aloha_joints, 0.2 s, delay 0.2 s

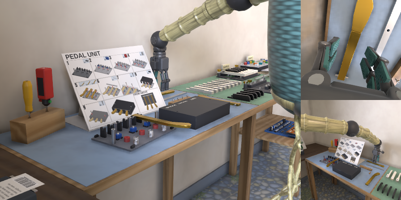R joints 84 32 53 35 -58 -64 -90, 958 -522 47, 0 0 -100, -100 4 0, 60. Torso joints 803. Camera -124 826 432, 62 -74 -26, -76 -65 0
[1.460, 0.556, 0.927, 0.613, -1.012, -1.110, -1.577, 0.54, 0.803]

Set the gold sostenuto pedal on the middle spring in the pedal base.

[1.414, 0.543, 0.986, 0.571, -1.050, -1.113, -1.586, 0.35, 0.804]
